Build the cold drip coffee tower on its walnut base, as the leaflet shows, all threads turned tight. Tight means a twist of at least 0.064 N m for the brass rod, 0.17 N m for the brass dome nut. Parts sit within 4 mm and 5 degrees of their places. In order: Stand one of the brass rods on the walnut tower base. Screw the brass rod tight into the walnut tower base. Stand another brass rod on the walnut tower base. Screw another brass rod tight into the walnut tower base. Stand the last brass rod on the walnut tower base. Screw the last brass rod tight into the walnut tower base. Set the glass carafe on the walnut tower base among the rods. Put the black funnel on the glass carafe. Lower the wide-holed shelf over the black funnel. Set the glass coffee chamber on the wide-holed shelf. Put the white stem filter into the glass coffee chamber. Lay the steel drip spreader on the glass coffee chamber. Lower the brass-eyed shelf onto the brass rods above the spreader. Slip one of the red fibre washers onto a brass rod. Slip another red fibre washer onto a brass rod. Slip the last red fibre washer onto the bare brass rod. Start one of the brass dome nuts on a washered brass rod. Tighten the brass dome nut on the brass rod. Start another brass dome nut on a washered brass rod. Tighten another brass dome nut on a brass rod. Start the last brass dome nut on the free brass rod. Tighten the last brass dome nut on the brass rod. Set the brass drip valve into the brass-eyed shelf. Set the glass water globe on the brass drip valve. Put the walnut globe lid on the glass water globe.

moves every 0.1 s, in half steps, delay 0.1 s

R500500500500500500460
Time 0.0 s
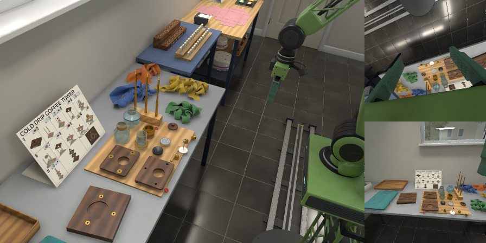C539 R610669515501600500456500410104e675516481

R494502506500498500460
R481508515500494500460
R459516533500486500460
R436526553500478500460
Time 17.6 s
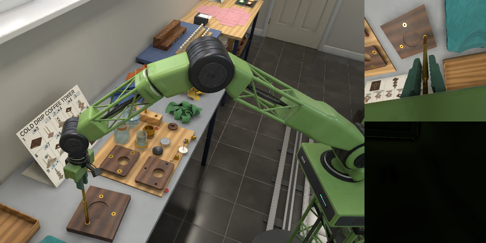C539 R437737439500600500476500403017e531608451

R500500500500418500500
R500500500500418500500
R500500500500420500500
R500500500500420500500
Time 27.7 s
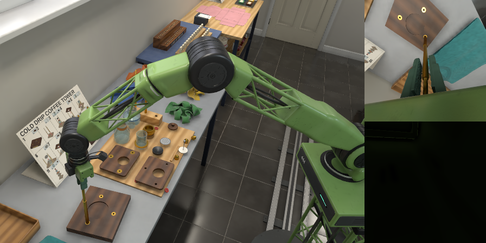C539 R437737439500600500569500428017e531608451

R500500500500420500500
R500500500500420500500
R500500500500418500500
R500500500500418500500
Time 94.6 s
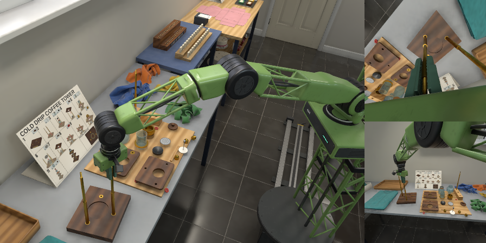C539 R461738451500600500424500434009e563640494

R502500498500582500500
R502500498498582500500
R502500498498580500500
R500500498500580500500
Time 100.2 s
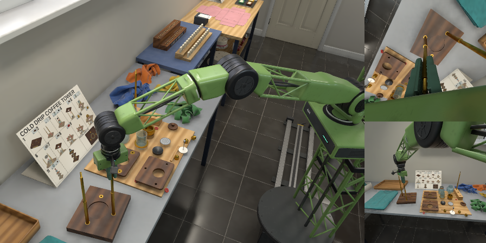C539 R461738451500600500412500453009e563640493

R500500500500582500500
R502500502500582500500
R502500502500582500500
R500500500500582498500
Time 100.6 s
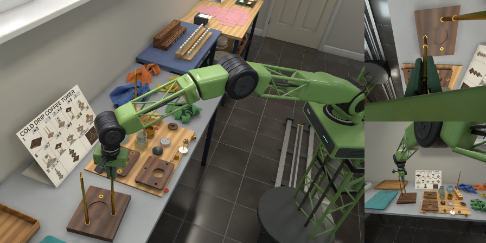C539 R461738451500600500400500505009e563640493

R502500500500584498500
R502500500500584500500
R502500500500576498500
R500500500500548498500
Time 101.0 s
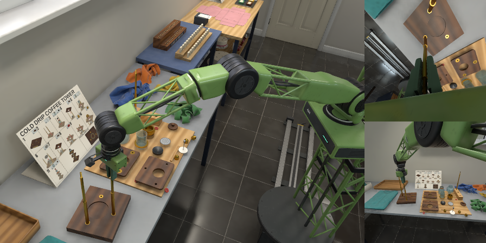C539 R461738451500600500427500568010e563640493

hold
hold
hold
R500500500500500500513
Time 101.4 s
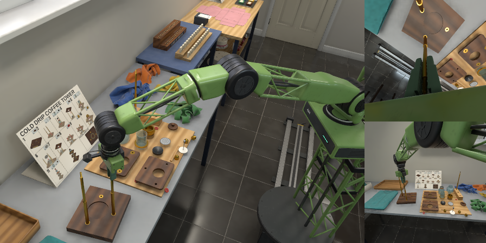C539 R461738451500600500442500582009e563640493

hold
hold
hold
hold
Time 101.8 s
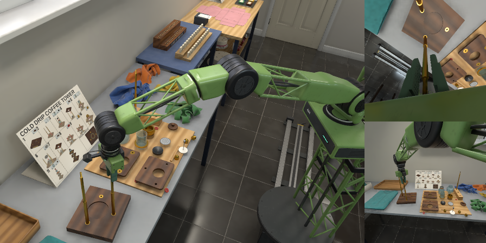C539 R461738451500600500442500582022e563640493

hold
R500484500
R500464500
R500434500
R502416502
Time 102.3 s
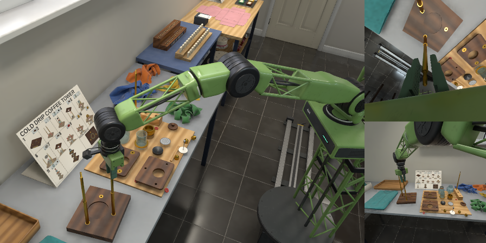C539 R461734451500600500442500582022e563638494

R501414512500496500500
R502428530500488500500
R499454560500478498500
R501472588500466498504
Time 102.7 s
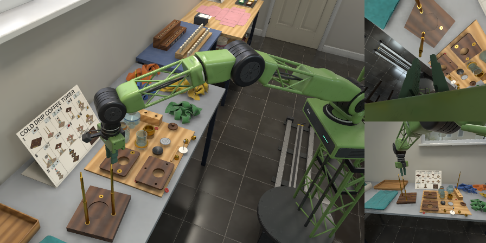C539 R461716455500600500437500578022e566628496

R502488608500458500500
R503496621500454500500
R503500627500452500500
R502504629500452500500
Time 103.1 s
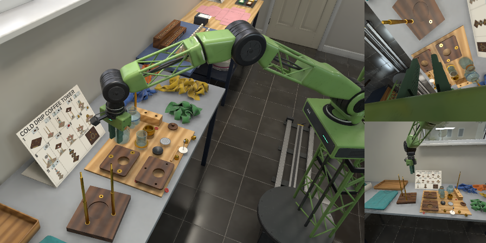C539 R462714480500600500416500554026e567616510

R503500627500452500500
R503500627500450500500
R502502629500450500500
R502502629500450500500
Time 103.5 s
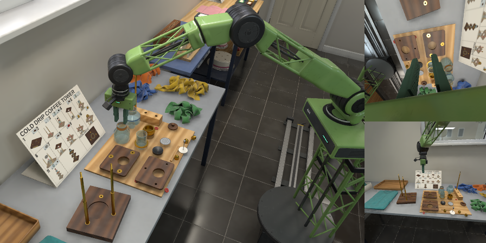C539 R462714508500600500402500519026e567607526

R502500629502450500500
R503500627502450500500
R503502627500452500500
R502502629500452500500
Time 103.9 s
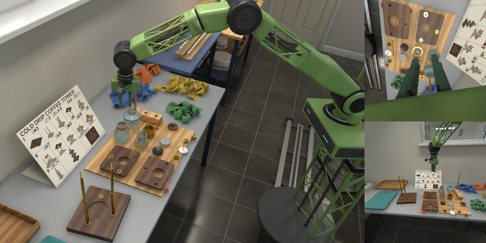C539 R462714535500600500402500482026e567602542

R502500629500450500500
R503500627500450500500
R502502629502450500500
R502502629502450500500
